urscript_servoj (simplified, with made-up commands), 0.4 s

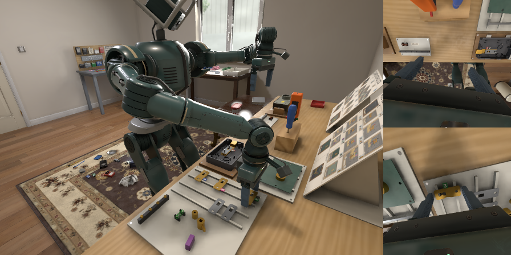R joints 87 30 -109 72 -86 70 -139, 551 -194 19, 0 0 -100, 1 -100 0, 69. L joints 89 55 -68 114 -82 109 -132, 401 237 246, -1 0 -100, -22 -98 0, 110. Torso joints 383. Base. Camera 699 -649 454, -57 71 -42, 79 61 -3
right: servoj([1.5164, 0.5210, -1.8954, 1.2532, -1.5006, 1.2238, -2.4207])
right: rq_move(95)
left: servoj([1.5488, 0.9556, -1.1948, 1.9826, -1.4273, 1.9097, -2.3117])
left: rq_move(0)
set_torso([0.383])
set_base([0.000, 0.000, 0.0000])

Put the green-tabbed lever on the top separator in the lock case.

right: rq_move(139)
